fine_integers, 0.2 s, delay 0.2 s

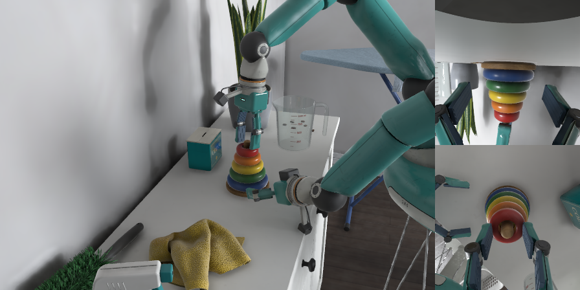R 518 -319 957, 10 2 -99, 21 -98 0, 44. L 510 -235 860, 7 -92 -39, 100 7 0, 96. Camera 1014 593 1438, -37 -82 -43, -90 43 -3
51809,-31868,95670,-31112,-3319,-1668,4394,51011,-23546,86019,14322,15421,-9474,9599

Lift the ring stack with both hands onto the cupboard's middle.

51819,-31863,95663,-31109,-3320,-1659,4396,51150,-25553,84445,14307,15411,-9443,9600
